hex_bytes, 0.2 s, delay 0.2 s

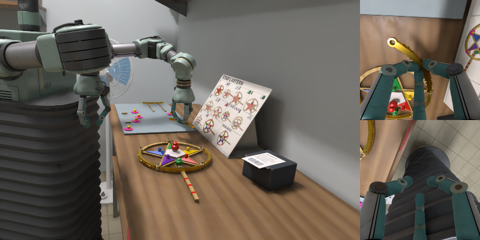R -271 269 846, 0 100 0, -96 0 -28, 31, tips 0 -24 147, 20 12 146, -21 12 146. L 33 331 1122, 4 99 9, 65 -10 75, 5, tips 0 14 146, 7 -6 143, -7 -6 143. Base. Camera 418, 2 28 96, 100 -6 0

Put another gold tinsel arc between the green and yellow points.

806802801800800800C7580080080080080080080080080074572B8F77F2816707FFF800800800800800800800800800800800800
